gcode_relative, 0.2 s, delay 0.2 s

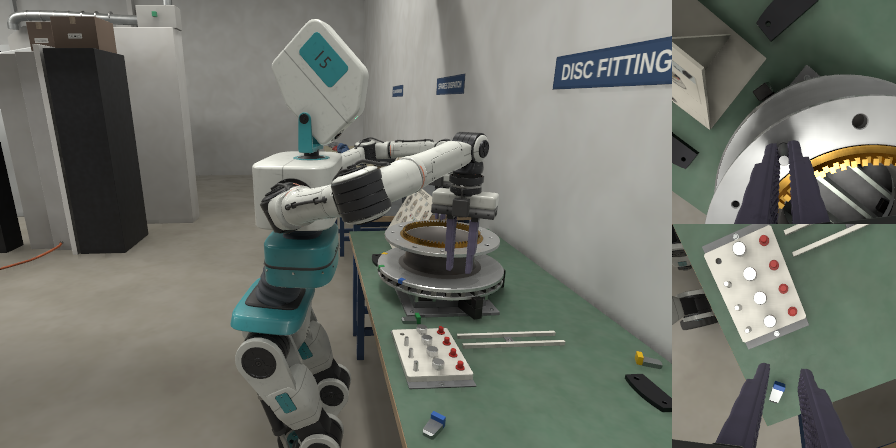R 444 -260 313, 0 0 -100, 93 -36 0, 30. L 485 441 239, 0 0 -100, 85 -53 0, 10. Base. Camera 283 -1162 665, -12 95 -28, 99 12 -1

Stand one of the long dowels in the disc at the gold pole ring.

T2 G91 G1 X0.0 Y0.0 Z0.0 A0.0 B0.0 C0.0 S30.3
